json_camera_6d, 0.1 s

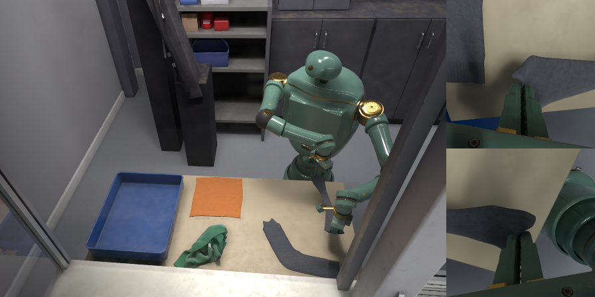R 465 124 1619, 4 71 70, -49 -60 64, 4. L 467 342 1377, 3 72 69, 43 -63 65, 3. Base. Camera 1334, -4 -73 -68
{"right": {"position": [0.465, 0.124, 1.619], "rotation": [-0.873, 0.365, -0.324, -0.487, -0.599, 0.636], "gripper": 0.004}, "left": {"position": [0.467, 0.342, 1.377], "rotation": [-0.904, -0.274, 0.328, 0.426, -0.634, 0.645], "gripper": 0.003}, "base": [0.000, 0.000, 0.000]}

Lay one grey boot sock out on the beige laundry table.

{"right": {"position": [0.481, 0.145, 1.628], "rotation": [-0.920, 0.304, -0.248, -0.389, -0.626, 0.676], "gripper": 0.000}, "left": {"position": [0.450, 0.368, 1.388], "rotation": [-0.857, -0.332, 0.394, 0.514, -0.593, 0.620], "gripper": 0.004}, "base": [0.000, 0.000, -0.001]}
